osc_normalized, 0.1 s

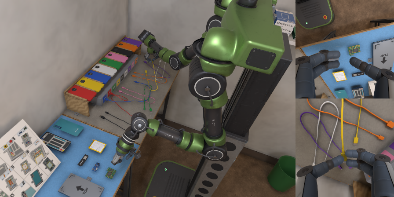R 511 -552 100, 1 -8 -100, 81 59 -4, 3, tips 0 -11 129, 12 9 131, -12 9 130. L 328 332 121, 8 1 -100, 34 94 3, 19, tips 0 18 129, 12 -17 131, -12 -17 131. Base. Camera 86 856 1063, 21 -70 -68, -93 -36 9

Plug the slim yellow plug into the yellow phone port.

[0.003, 0.121, 0.029, 0.000, -0.001, 0.110, 0.99, 0.000, 0.000, 0.000, 0.000, -0.006, -0.006, 0.000, 0.000, 0.000, 0.000, 0.000, 0.000, 0.000, 0.000, 0.000, 0.71, 0.000, 0.000, 0.000, 0.000, 0.000, 0.000, 0.000, 0.000, 0.000, 0.000, 0.000, 0.000]
